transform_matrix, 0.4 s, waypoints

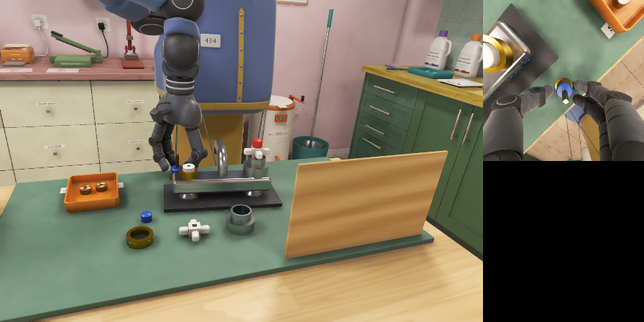R 598 -203 48, -3 -3 -100, -74 -67 4, 36, tips 0 -30 176, 15 28 178, -15 28 178. Base. Camera 1365 -271 410, -88 26 -41, 25 97 6
matrix: 0.667 -0.744 -0.029 0.598 -0.745 -0.666 -0.029 -0.203 0.003 0.041 -0.999 0.048; gripper: 0.036; thumb: 0.000 -0.030 0.176; index: 0.015 0.028 0.178; middle: -0.015 0.028 0.178
base: 0.000 0.000 0.000

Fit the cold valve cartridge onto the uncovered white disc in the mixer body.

matrix: 0.667 -0.745 -0.026 0.598 -0.745 -0.666 -0.028 -0.204 0.003 0.038 -0.999 0.042; gripper: 0.031; thumb: 0.000 -0.027 0.177; index: 0.015 0.024 0.178; middle: -0.015 0.024 0.178
